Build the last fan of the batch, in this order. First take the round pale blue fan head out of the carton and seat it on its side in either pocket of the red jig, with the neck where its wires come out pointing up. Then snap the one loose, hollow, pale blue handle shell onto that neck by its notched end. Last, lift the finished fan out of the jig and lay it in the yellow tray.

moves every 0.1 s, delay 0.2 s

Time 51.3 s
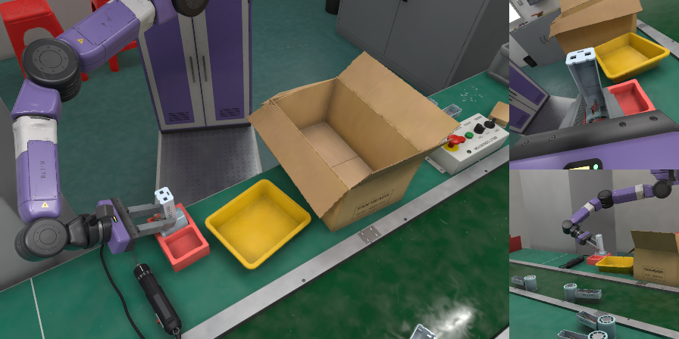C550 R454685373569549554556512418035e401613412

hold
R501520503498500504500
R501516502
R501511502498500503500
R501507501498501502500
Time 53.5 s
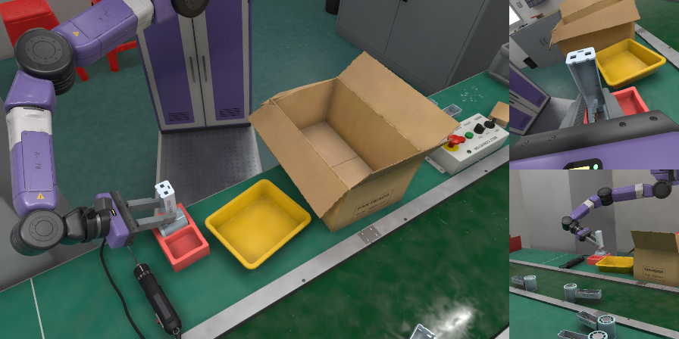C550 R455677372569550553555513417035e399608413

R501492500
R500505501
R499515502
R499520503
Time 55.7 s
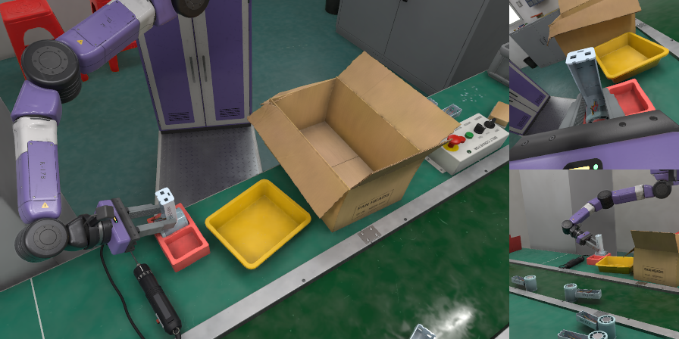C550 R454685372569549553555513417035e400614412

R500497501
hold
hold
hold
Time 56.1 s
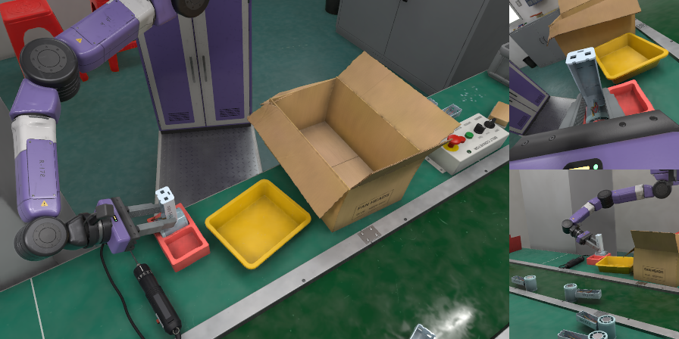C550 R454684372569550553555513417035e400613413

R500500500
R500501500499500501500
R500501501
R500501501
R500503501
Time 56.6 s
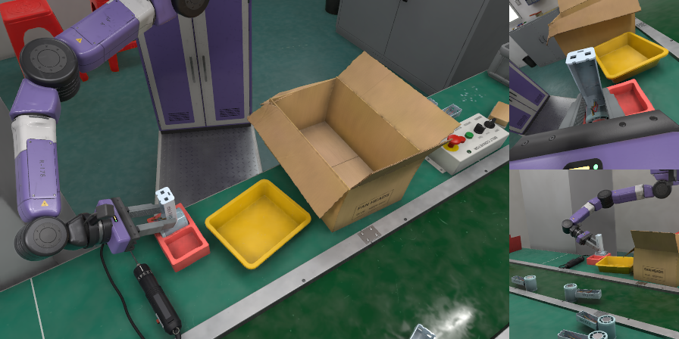C550 R454685372568550553555513417035e400613413

R500504501500500501500
R501506501
R500508502498500502500
hold
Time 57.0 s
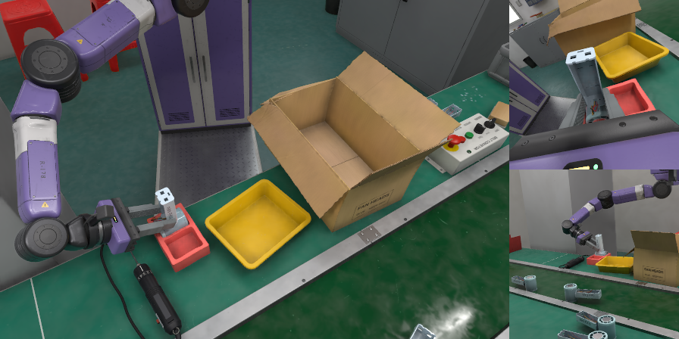C550 R454685372569550553555513417035e400614412

hold
R501506501
R501504501499500502500
R501502500
R500500500499500501500
R501498500
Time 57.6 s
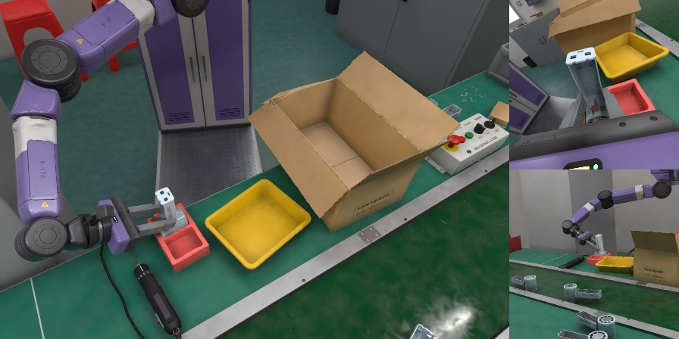C550 R454685372569549553555513417035e400614413

R501497500
R501496500
R500496500
hold
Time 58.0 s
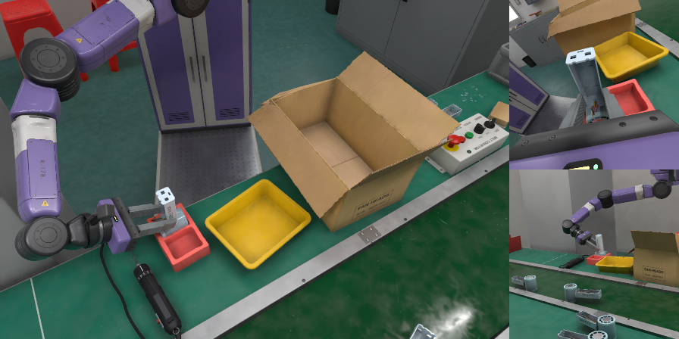C550 R454685372568550553555513417035e399613413

R500497501
hold
hold
R501501500501501501500
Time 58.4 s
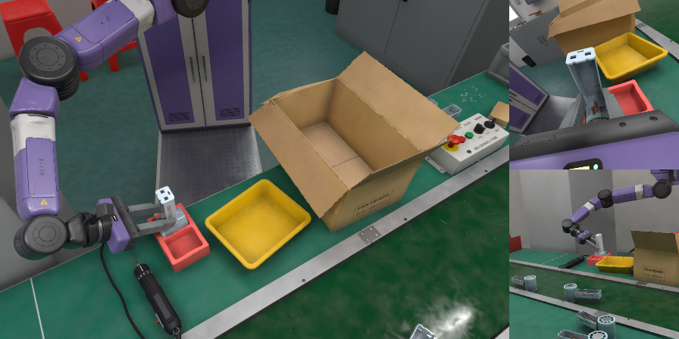C550 R454684372568551553555513417035e399612413

R501503500502501501500
R500502500
R500501500
R500503501500500501500e502497499
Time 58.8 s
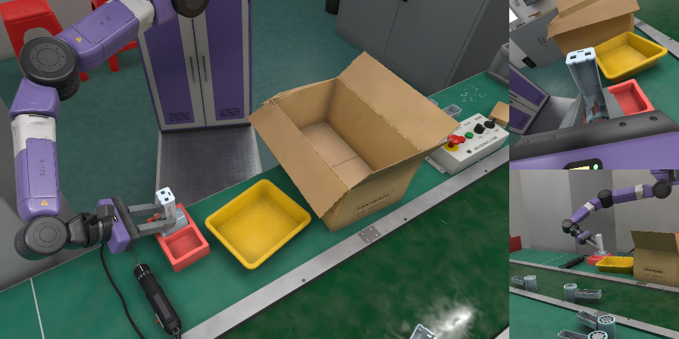C550 R454684372568550553554515417035e400613412

R500505502
R501507501499500502500
R501510502
R500513502498500502500
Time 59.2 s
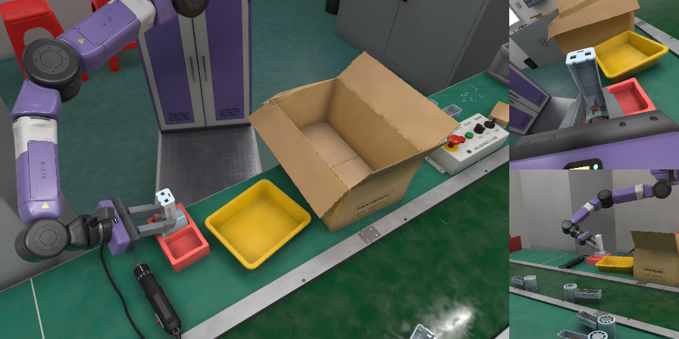C550 R454685372568549554554515417035e401613412

R500516503497500503500
R501519503
R501521503
hold
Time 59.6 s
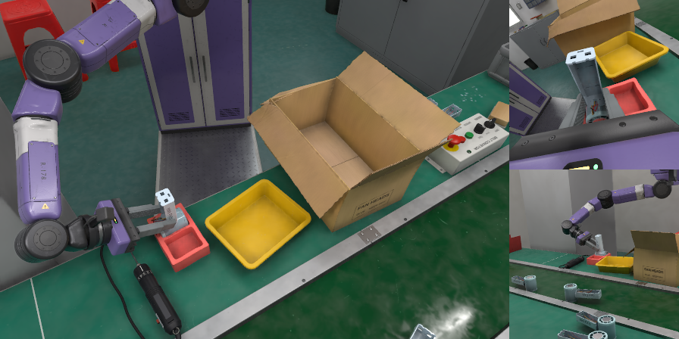C550 R454685372568549554554515417035e401613412

R501521504497500504500
R501519503
R501516503
R501513502498500503500
R501510502
R501508501
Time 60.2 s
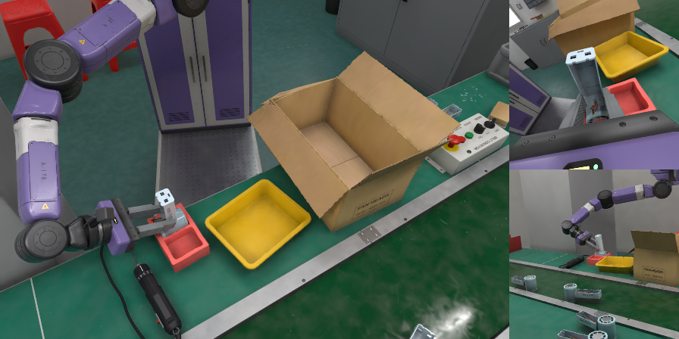C550 R454685372568549554554515417035e401613412

R501505501498500502500
R501502500498501501500
R501500500
R501498500499500501500
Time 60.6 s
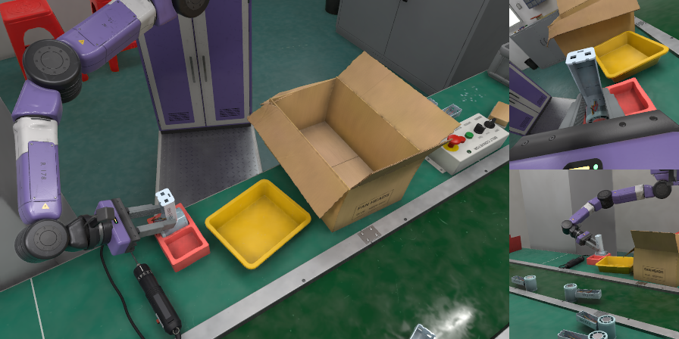C550 R454685372568549554554516417035e401613412

R501497500
R501496500
R500495500
hold
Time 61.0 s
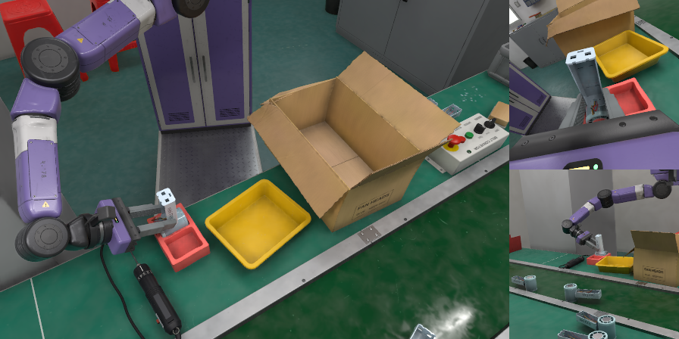C550 R454685372568551553554516417035e400612412

hold
hold
R502496500501500499500
R504491500
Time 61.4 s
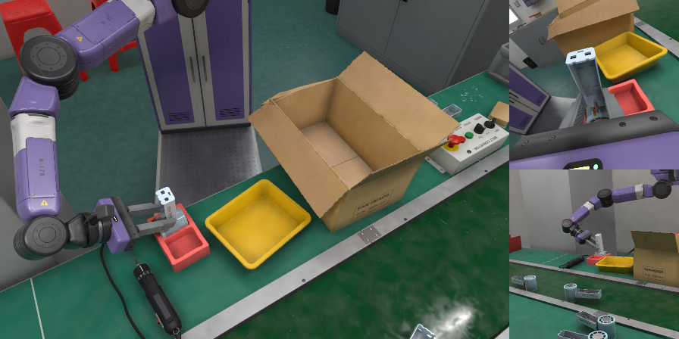C550 R454684372568551553554515417035e400611412

R505484499501500500500
R504479499
R503477499
R503478498
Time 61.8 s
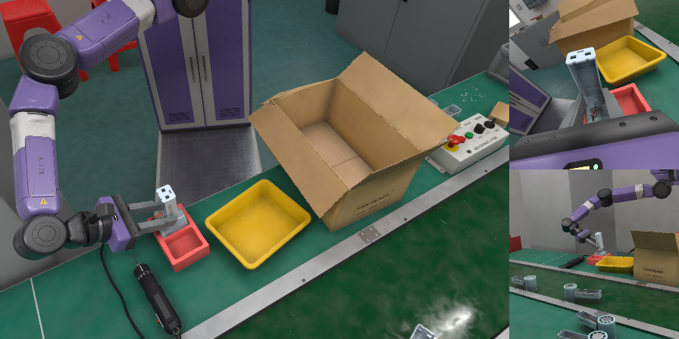C550 R455680372568549554554516417035e400610412

R502483498
R501490500
R500503502
R499514503
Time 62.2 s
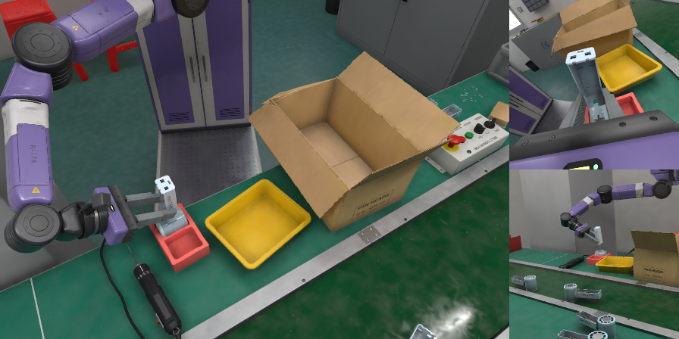C550 R456671371568549554554516417035e400604412

R498520503
R497521503
R497518502
R497514501
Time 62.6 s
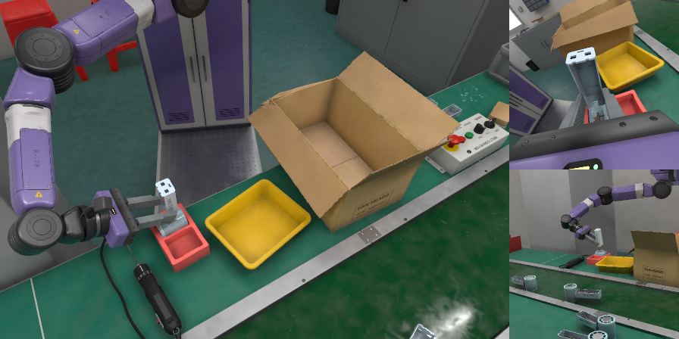C550 R456676371568549554554516417035e400608412

R498510501
R499506501
R499503501499500501500
R500502501
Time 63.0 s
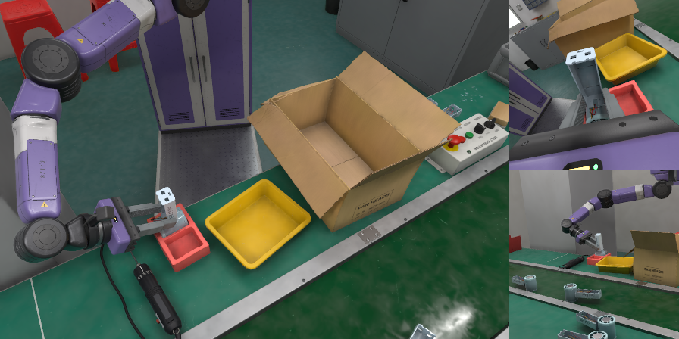C550 R454683372568549554554516417035e401613412

R500502501
R500503501
R500503501
R500505501
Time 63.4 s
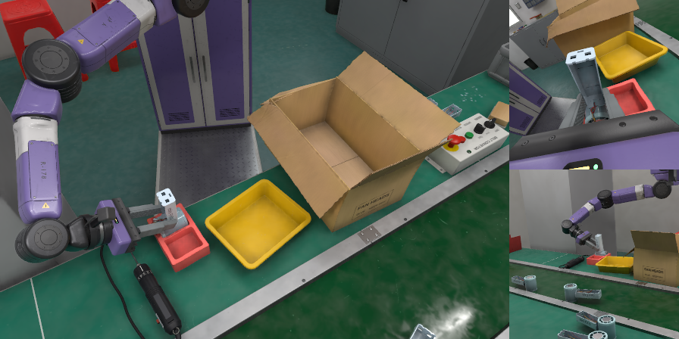C550 R454684372568550554554516417035e401613412

hold
R500506501
hold
hold
R500505501
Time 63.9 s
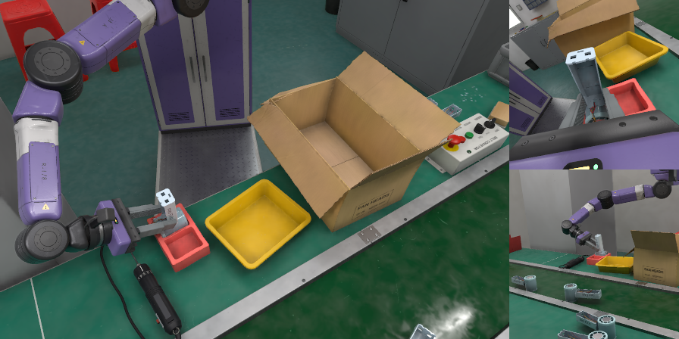C550 R454685372568549554554517417035e401614411

R500504501
R500503501
R500502500
R500501500
hold
R500500501
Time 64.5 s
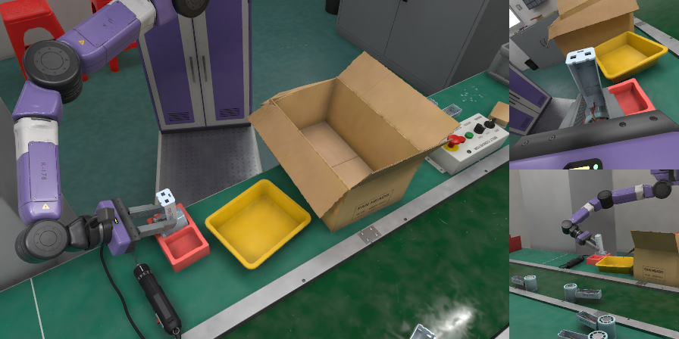C550 R454684372568549554554516417035e401614412

hold
hold
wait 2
R500498500
R501495500
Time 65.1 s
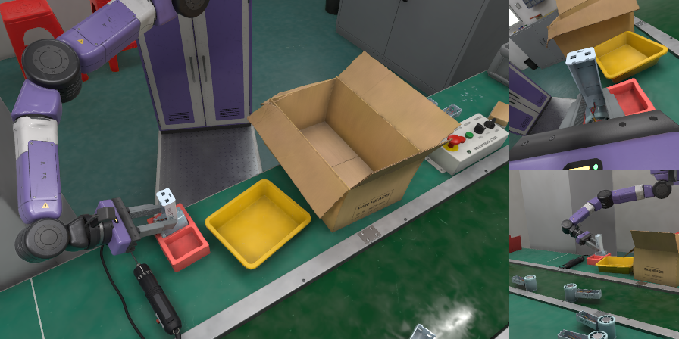C550 R454684372568550554554516417035e401613412

R502492502498500499500
R502487503497499498500
R502481501
R503477500e498484500
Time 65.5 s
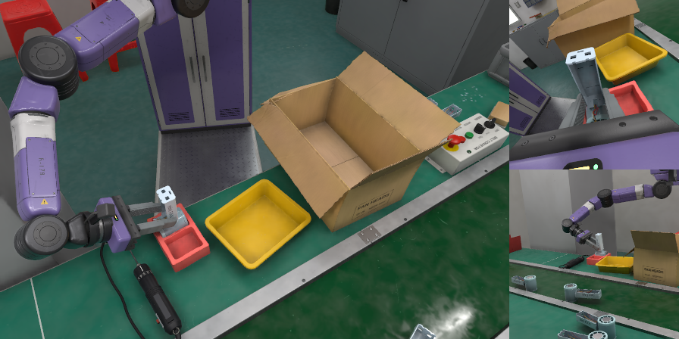C550 R454682372568550553554514417035e400612412

R502475500e498483500
R502478499e499485500
R502484499e499492500
Re500498500
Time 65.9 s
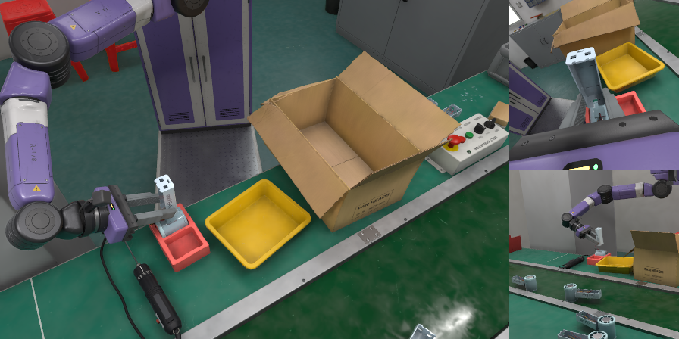C550 R455673372568550553555513417035e398605413

R499505501
R499515502
R499519503
R499520503
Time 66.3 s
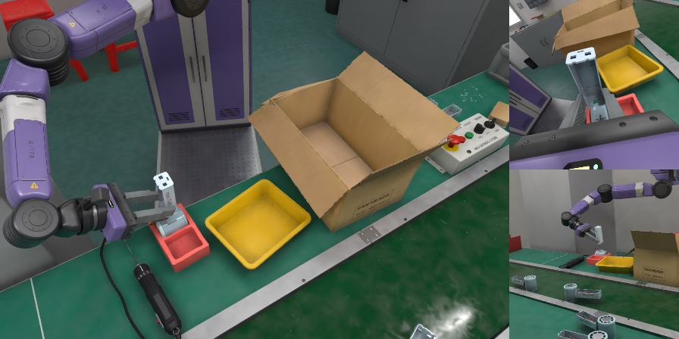C550 R455672372568550553555513417035e398603413

R499516502
R499512502
hold
R500500501
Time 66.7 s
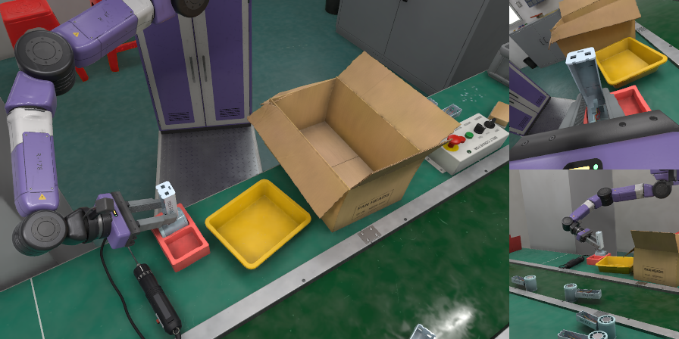C550 R455680373568550553555513417035e399609413

hold
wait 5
R499500500
R499502499501500500500
R499503499
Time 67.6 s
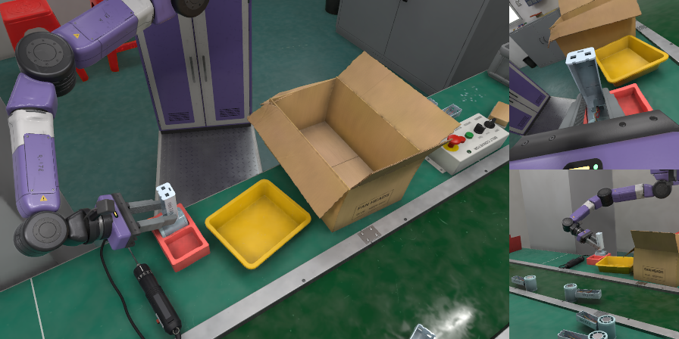C550 R455681373568550553555513417035e399610413

R499503500
R499503501
R499502501
R499502500
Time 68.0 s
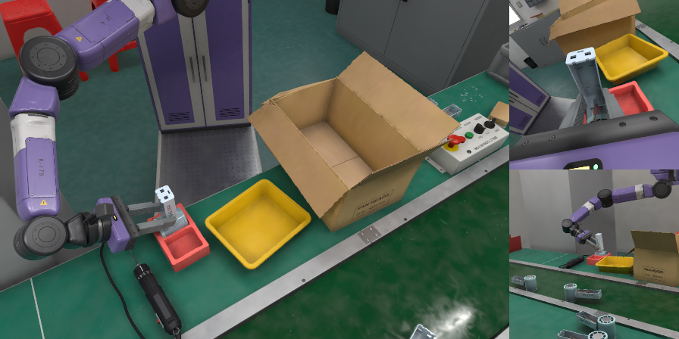C550 R454683372568549554555514417035e400612412

R500501500
R501500501
R500500501
hold
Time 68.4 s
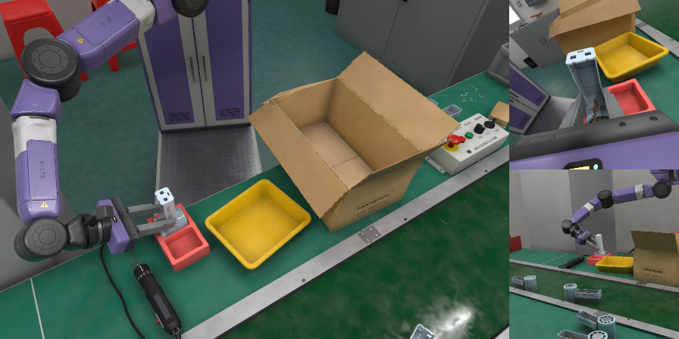C550 R454685372568550554555514417035e400613412

hold
hold
R500500501
R500501501
R500503501499499501500
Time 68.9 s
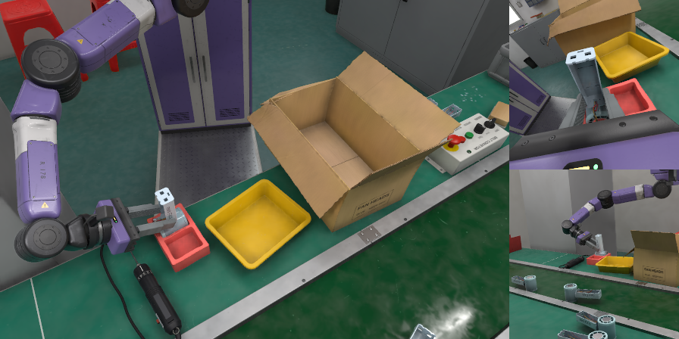C550 R454685372569549554555514417035e400613412

R501504501
hold
hold
R500503501499500501500
R500502501
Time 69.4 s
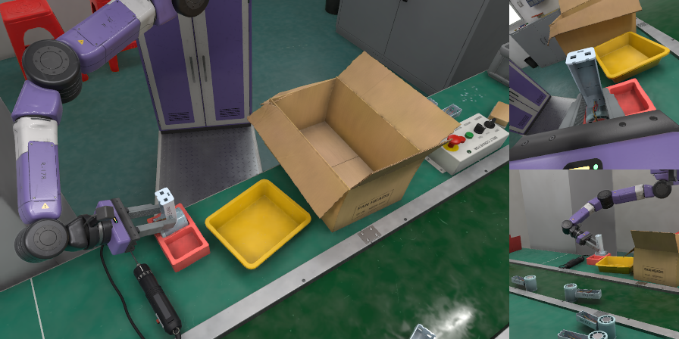C550 R454685372568549554555514418035e401614412

R500500501
R500499501
R500499500500500500500
R500498500
hold
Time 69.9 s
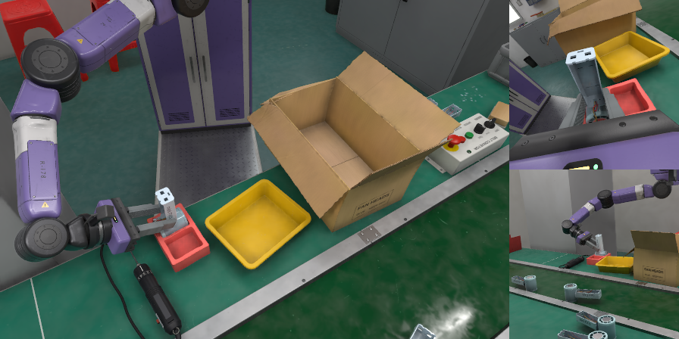C550 R454685373568550554555514418035e400613412

hold
R500497501
hold
hold
R501498500
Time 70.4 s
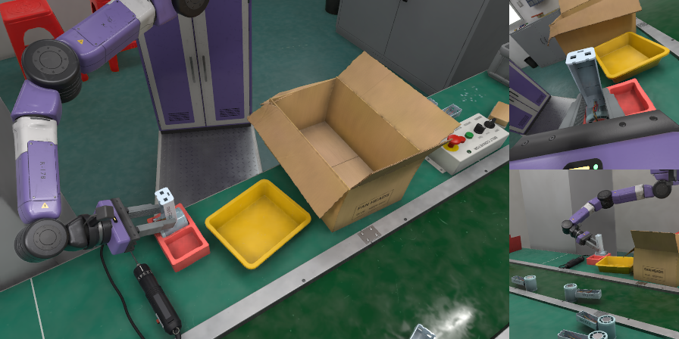C550 R453684372568549554555514418035e400613412

hold
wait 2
R500500501
R500501501
R500503501499500501500
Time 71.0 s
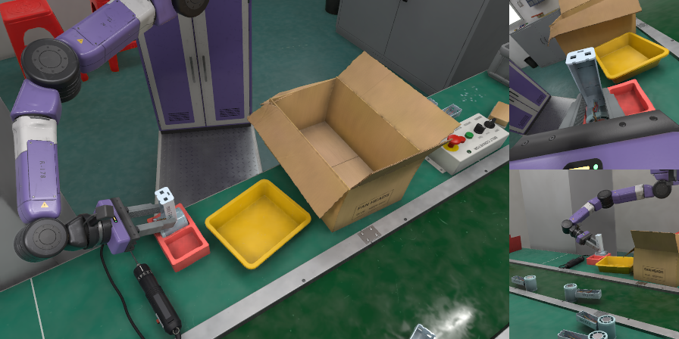C550 R454684372568549554555514418035e400613412

R500505502
R500507502499500502500
R500510502
R500513503498500503500
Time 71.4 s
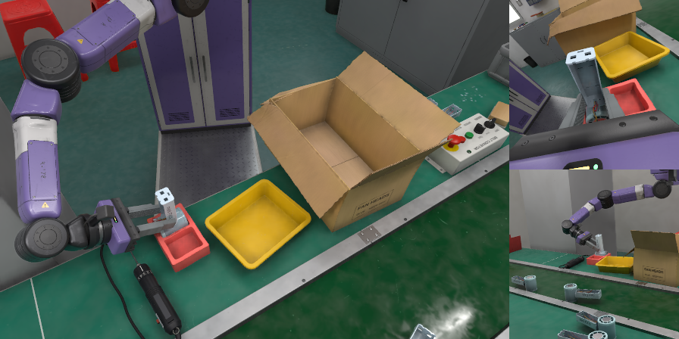C550 R454685372568550554555513418035e400613412

R500516503
R500519504498500504500
R500522504
R500523504
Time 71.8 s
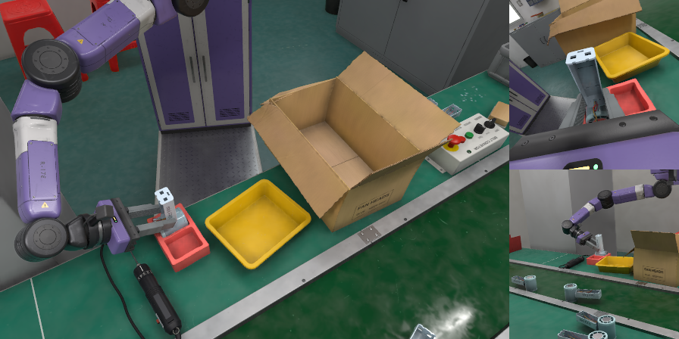C550 R453685373569549554555513418035e400614412

hold
R500523504497499505500
R500522504
R500520504
R500516503498500504500
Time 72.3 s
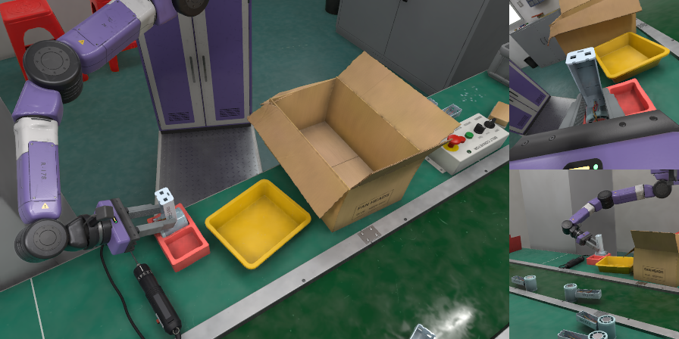C550 R453685373568549554555513418035e401614412

R501513503
R501510502498500503500
R500507502499500502500
R501504501
R501502501
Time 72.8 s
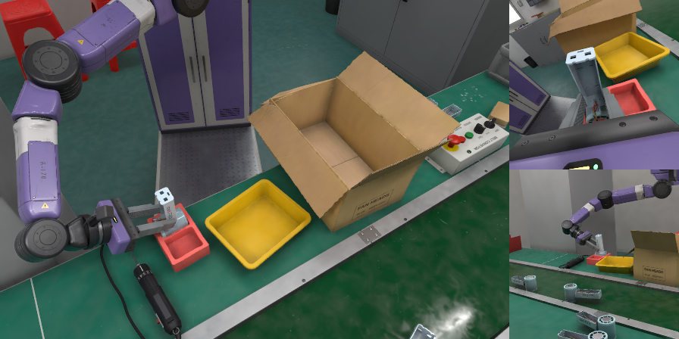C550 R454685373568549554555513418035e400614412

R500499501499500501500
hold
R500498500500500500500
hold
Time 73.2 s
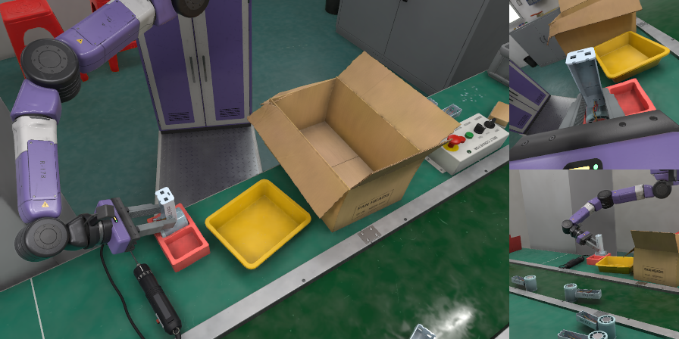C550 R454685373568550554555513418035e400613412

R501498500
hold
R500498501
hold
hold
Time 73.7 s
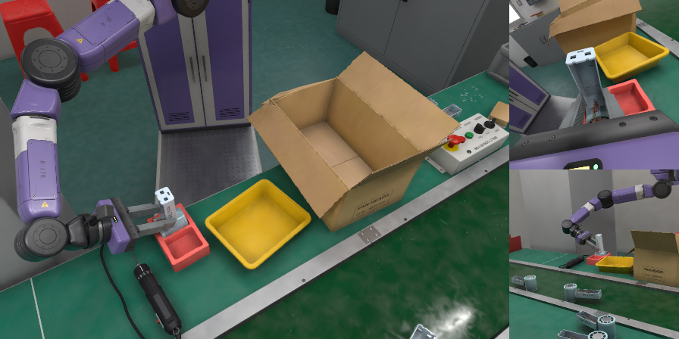C550 R454684372568550554555513418035e400613412

hold
R501495500
R502489500499500499500
R503481500
R504474500
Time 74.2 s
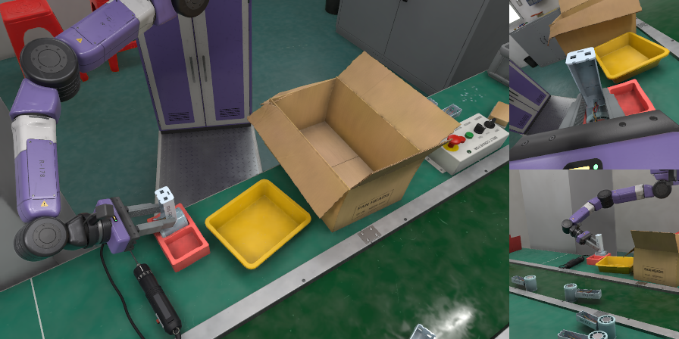C550 R454684372568550554555513418035e400612412

R504467498e498477500
R503463497
R502469498
R502481499
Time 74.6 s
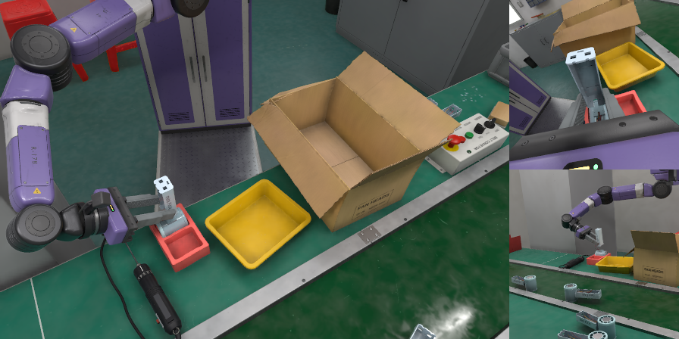C550 R455673372568550553555512418035e398605413

R501500501
R499518503
R498529503
R498532504
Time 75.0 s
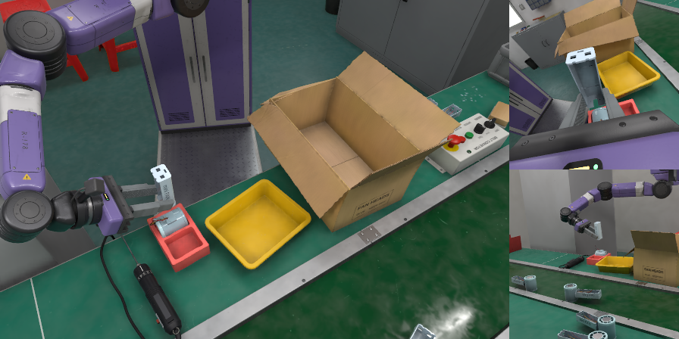C550 R456665371568550553555512418035e398600413

R498527504
R498520502
R498513501
R498508501
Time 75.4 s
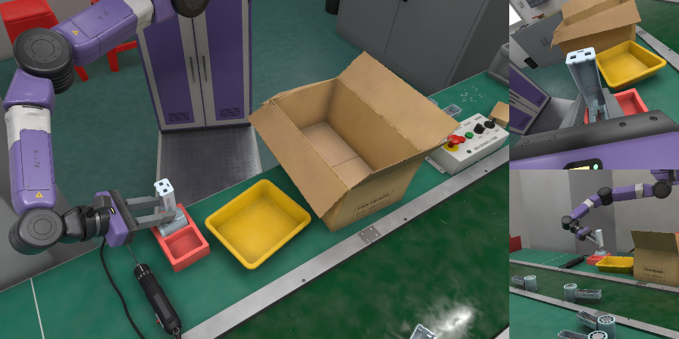C550 R455678372569549553555512418035e399609413

R499505501
R499504500
R499502500
R500501501
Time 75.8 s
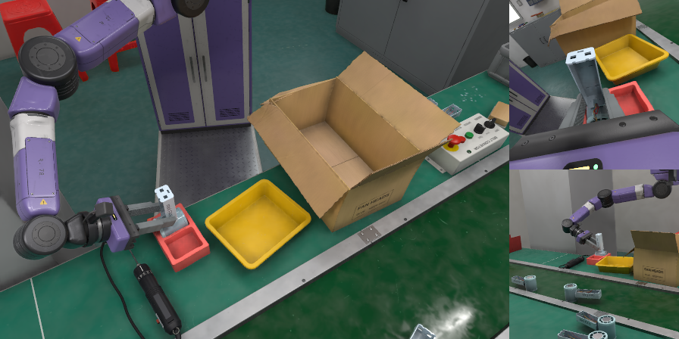C550 R454683373569550553555512418035e399612413

hold
R500500501
R500500500
hold
